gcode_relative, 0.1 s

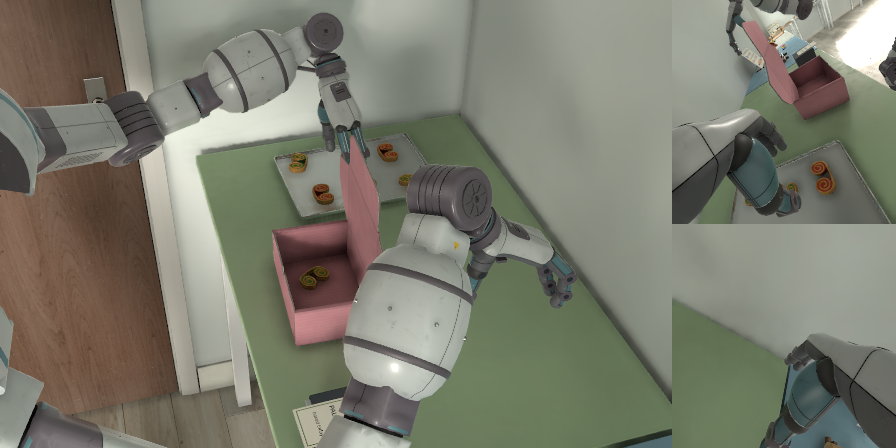R 788 1 267, 0 0 -100, 100 -1 0, 119, tips 21 -14 152, 30 130 154, 6 130 155. L 665 621 105, 4 -2 -100, -28 96 -3, 72, tips 21 -11 153, 30 -104 154, 6 -104 154. Base. Camera 361 -823 1154, 15 75 -64, 98 -19 1

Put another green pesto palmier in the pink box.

T2 G91 G1 X13.8 Y4.2 Z-12.3 A0.1 B0.3 C-0.8 S72.3
